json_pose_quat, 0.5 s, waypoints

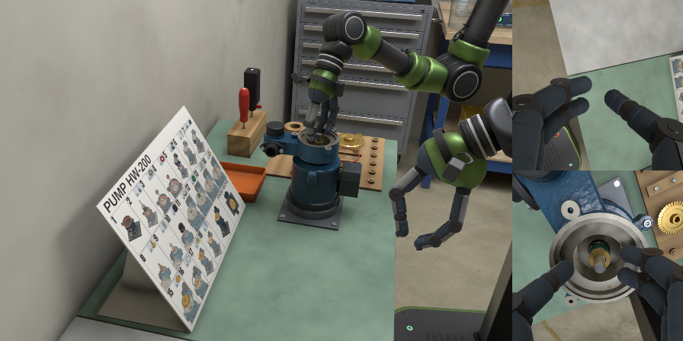R 514 -20 209, 2 -2 -100, -50 -87 1, 42, tips 0 -31 146, 12 29 147, -12 26 146. L 400 457 293, 34 25 -91, 87 -45 20, 13, tips 0 15 145, 12 -14 147, -12 -15 147. Base. Camera 590 1042 740, 5 -85 -52, -100 -7 2
{"right": {"position": [0.514, -0.020, 0.209], "rotation": [0.008, 0.966, -0.258, 0.013], "gripper": 0.042, "thumb": [0.000, -0.031, 0.146], "index": [0.012, 0.029, 0.147], "middle": [-0.012, 0.026, 0.146]}, "left": {"position": [0.400, 0.457, 0.293], "rotation": [0.017, -0.824, -0.524, -0.216], "gripper": 0.013, "thumb": [0.000, 0.015, 0.145], "index": [0.012, -0.014, 0.147], "middle": [-0.012, -0.015, 0.147]}, "base": [0.000, 0.000, 0.000]}

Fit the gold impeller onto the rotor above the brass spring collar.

{"right": {"position": [0.483, -0.076, 0.240], "rotation": [0.008, 0.942, -0.335, 0.006], "gripper": 0.077, "thumb": [0.000, -0.048, 0.146], "index": [0.012, 0.047, 0.147], "middle": [-0.012, 0.047, 0.147]}, "left": {"position": [0.399, 0.457, 0.293], "gripper": 0.012, "thumb": [0.000, 0.015, 0.144], "middle": [-0.012, -0.016, 0.147]}}
